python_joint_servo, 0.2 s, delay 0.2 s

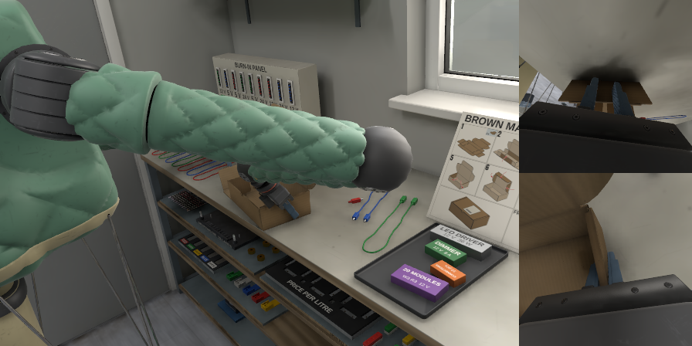R joints 67 38 -105 117 -150 81 -73, 646 -97 22, 47 -12 -88, -25 -97 0, 10. L joints 31 46 -42 98 80 -84 99, 708 259 43, -13 -46 -88, 91 -40 8, 27. Torso joints 779. Base. Camera -111 -1029 699, 53 75 -41, 77 -62 -13
right.servo_j([1.167, 0.659, -1.830, 2.046, -2.614, 1.415, -1.273])
right.gripper.move(0.010)
left.servo_j([0.549, 0.799, -0.741, 1.713, 1.397, -1.460, 1.727])
left.gripper.move(0.027)
torso.move(0.779)
base.move(0.000, 0.000, 0.000)

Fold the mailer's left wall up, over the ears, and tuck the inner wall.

right.servo_j([1.161, 0.655, -1.837, 2.042, -2.643, 1.419, -1.259])
right.gripper.move(0.009)
left.servo_j([0.512, 0.819, -0.721, 1.775, 1.408, -1.381, 1.474])
left.gripper.move(0.031)
torso.move(0.777)
